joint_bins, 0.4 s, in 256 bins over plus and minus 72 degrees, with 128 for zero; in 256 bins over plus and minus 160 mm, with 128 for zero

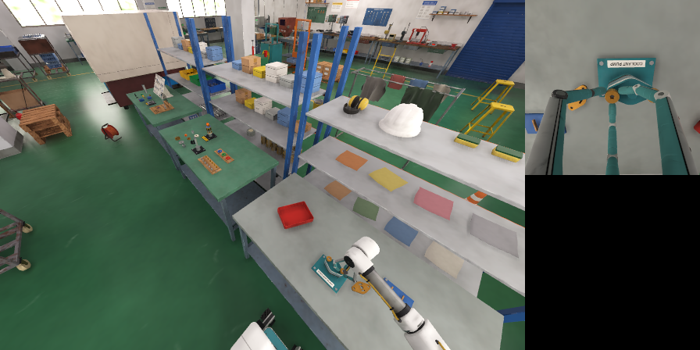R joints 72 28 -81 106 75 -94 20, 543 -37 967, 0 0 -100, 56 83 0, 29, tips 0 -21 199, 18 10 198, -19 11 199. Torso joints 458. Base. Camera 37 51 1986, 50 50 -71, 71 -71 0

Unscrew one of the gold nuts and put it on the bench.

122 127 135 128 124 123 217 51 128 126 128 131 129 129 127 129 129 128 128 128 128
